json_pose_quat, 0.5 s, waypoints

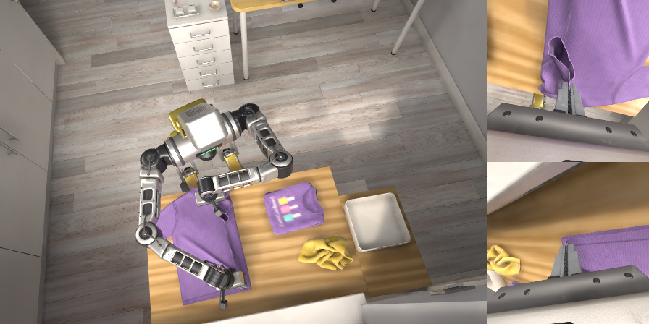R 625 -120 47, 28 36 -89, -23 -87 -43, 4. L 286 -81 120, 0 0 -100, -25 -97 0, 3. Base. Camera 727 -108 1459, -37 15 -91, 46 88 -4
{"right": {"position": [0.625, -0.120, 0.047], "rotation": [0.206, -0.960, 0.147, -0.116], "gripper": 0.004}, "left": {"position": [0.286, -0.081, 0.120], "rotation": [0.001, -0.992, 0.126, 0.002], "gripper": 0.003}, "base": [0.000, 0.000, 0.000]}

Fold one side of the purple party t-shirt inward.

{"right": {"position": [0.621, -0.135, 0.041], "rotation": [0.252, -0.950, 0.148, -0.115], "gripper": 0.005}, "left": {"position": [0.276, -0.123, 0.096], "rotation": [0.000, -0.993, 0.122, 0.002], "gripper": 0.006}}
